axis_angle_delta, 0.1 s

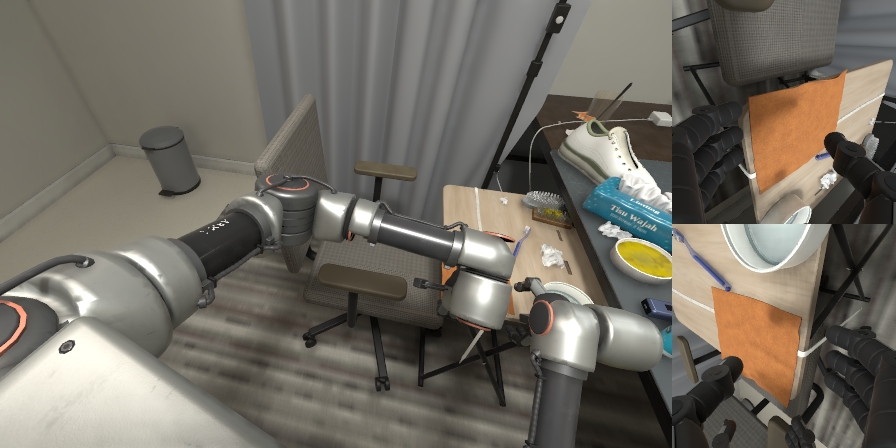R 608 -149 716, 57 26 -78, -70 -34 -63, 71, tips 0 -45 145, 23 43 146, 0 43 146, -23 43 146. L 598 -15 717, 64 9 -76, 76 10 65, 70, tips 0 45 145, 23 -43 147, 0 -43 147, -23 -43 146. Base. Head 28 45. Camera 122 38 1312, 63 33 -71, 47 -88 0

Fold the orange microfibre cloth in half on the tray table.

right position: 1.3 0.3 0.0; rotation: 0.65 -0.41 -0.64 1.8; gripper: 7.2; thumb: 0.0 0.0 0.0; index: 0.0 0.0 0.0; middle: 0.0 0.0 0.0; ring: 0.0 0.0 0.0
left position: 0.0 0.0 0.0; gripper: 7.1; thumb: 0.0 0.0 0.0; index: 0.0 -0.1 0.0; middle: 0.0 -0.1 0.0; ring: 0.0 -0.1 0.0
base: 0.0 0.0 0.0
head: -0.1 0.0
